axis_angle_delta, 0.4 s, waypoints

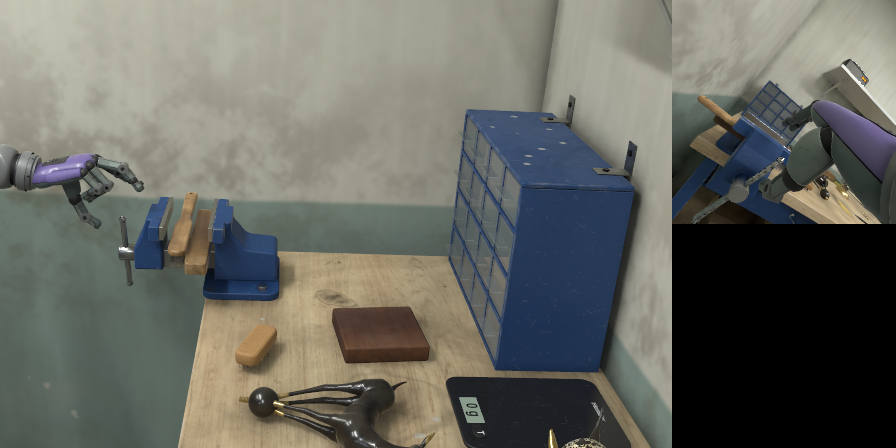R 604 221 1020, 48 -49 -73, 52 -51 69, 86, tips 15 -2 122, 24 97 121, 6 100 123, -9 32 79, -18 32 71. Camera -182 -943 1554, 71 60 -37, 67 -74 6

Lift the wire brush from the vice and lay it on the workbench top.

position: 3.0 -4.0 6.1; rotation: 0.73 0.69 0.00 13.2; gripper: 8.5; thumb: 0.0 -0.1 0.0; index: 0.0 0.0 0.0; middle: 0.0 -0.2 0.0; ring: 0.0 0.0 0.0; little: 0.1 0.0 0.0
